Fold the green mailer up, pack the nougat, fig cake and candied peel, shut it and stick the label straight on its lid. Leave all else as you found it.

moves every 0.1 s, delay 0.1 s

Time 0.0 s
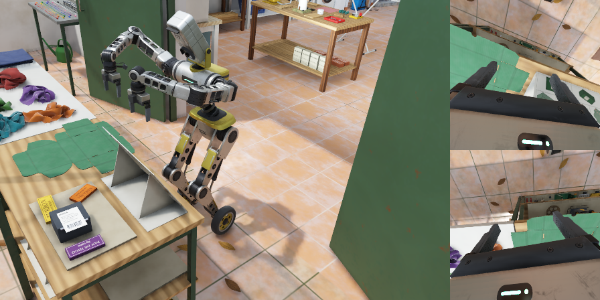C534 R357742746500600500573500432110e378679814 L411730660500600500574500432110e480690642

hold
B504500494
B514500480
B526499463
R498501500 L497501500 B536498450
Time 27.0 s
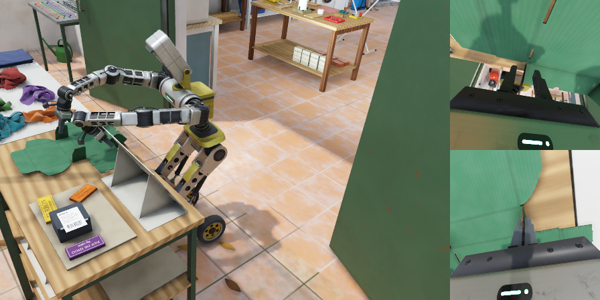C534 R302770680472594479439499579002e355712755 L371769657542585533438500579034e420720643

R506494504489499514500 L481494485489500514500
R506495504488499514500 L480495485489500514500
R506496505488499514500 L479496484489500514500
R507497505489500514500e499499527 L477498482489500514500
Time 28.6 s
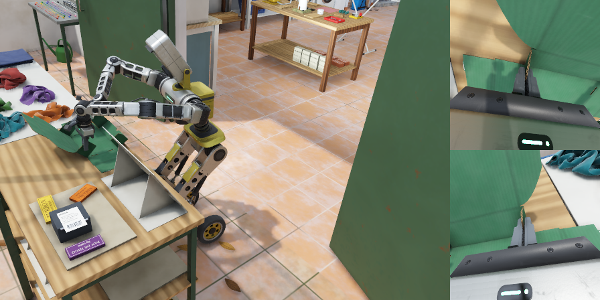C534 R310765686431548445438500578002e353715784 L347766638493600495439500579003e423710642

R498500501500501501532
hold
hold
hold
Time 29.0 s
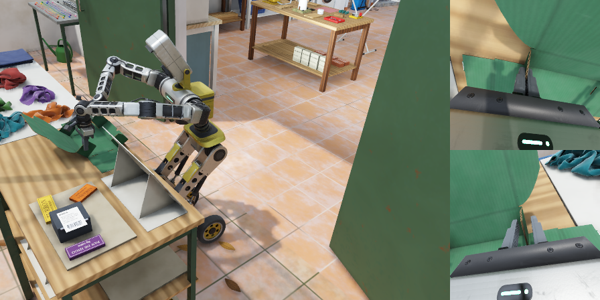C534 R310765686431548446438500579034e353715784 L347766638493600495438500579002e423711642

R505494503501500499500
R516479512504500495500
R528472522506500492500
R537483528507500491500e513477525
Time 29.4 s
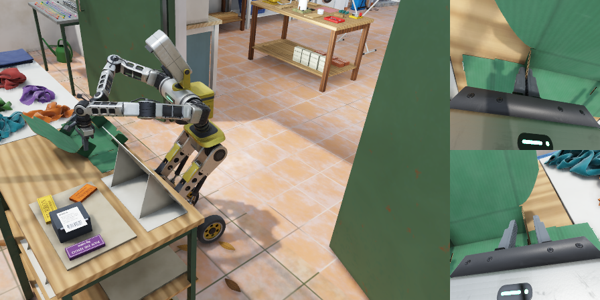C534 R314759690433553448439500579034e355709789 L347767638494600495438500579002e423711642

R541496532508500490500e513484525
R543503533509500489500e512490525
R542510532508500490500e509498523
R538521529506500493500e505505519
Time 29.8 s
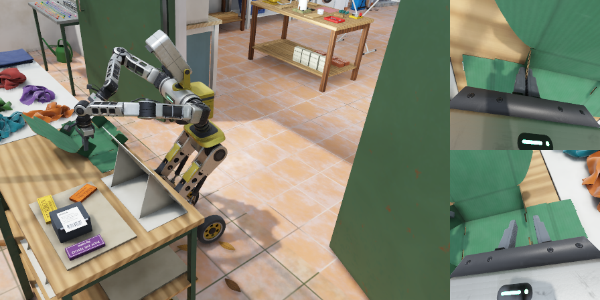C534 R333757704442568455439500579034e360705800 L347767638494600495438500579002e423711642

R531529524504500495500e502509513
R520530516
R511524508
R505512503
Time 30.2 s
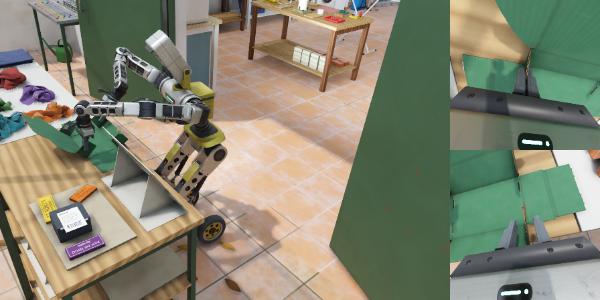C534 R344769713446573458438500579034e360709804 L347766638494600495438500579002e423711642

R502503501
hold
hold
R500500501499500501500
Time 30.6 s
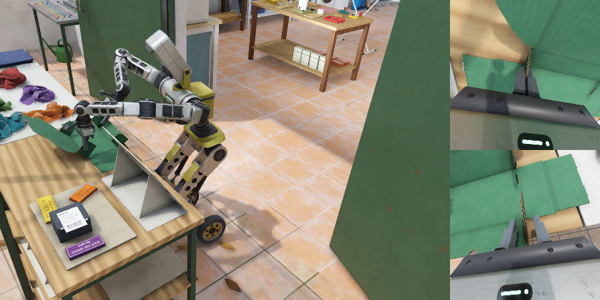C534 R345771713446573458439500579034e360710804 L347766638494600495438500579002e423711642

R500500501499500502466
R500500501499500501500
R500500500
hold
